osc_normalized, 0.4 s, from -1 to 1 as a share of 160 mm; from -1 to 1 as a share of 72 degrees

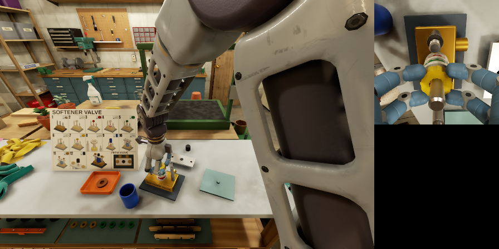R 660 298 104, 0 1 -100, 94 -33 0, 22, tips 18 -20 131, 18 18 131, -18 16 130, -18 -18 131. Camera 288 190 551, 84 0 -54, 0 -100 0

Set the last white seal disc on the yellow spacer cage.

[0.000, 0.000, 0.209, 0.000, 0.000, 0.000, 0.32, 0.000, -0.076, 0.001, 0.000, 0.067, 0.000, 0.000, 0.080, 0.000, 0.000, -0.072, -0.001]
